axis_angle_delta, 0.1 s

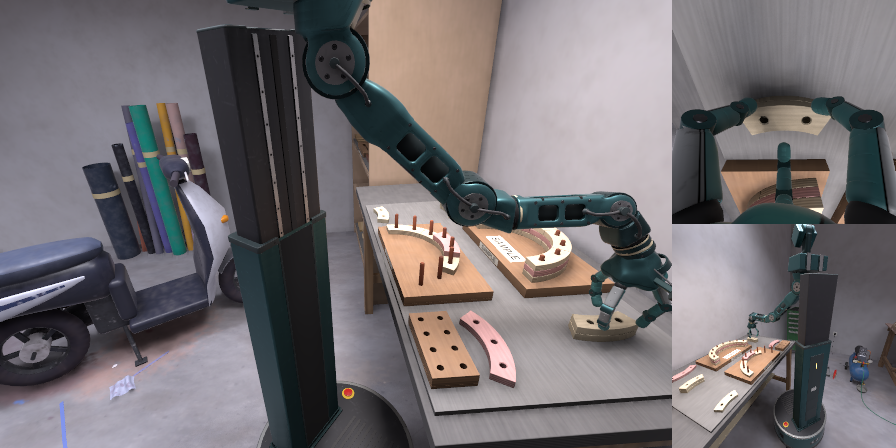R 570 285 76, 0 0 -100, -99 -17 0, 72, tips 0 -44 153, 39 22 152, -38 22 152. Base. Camera 448 -486 573, -56 70 -43, 79 61 -5

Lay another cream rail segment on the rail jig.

position: 0.0 0.0 -0.6; rotation: 0.53 -0.18 -0.83 0.1; gripper: 7.2; index: -0.1 0.0 0.0; middle: 0.0 0.0 0.0
base: 0.0 0.0 0.0
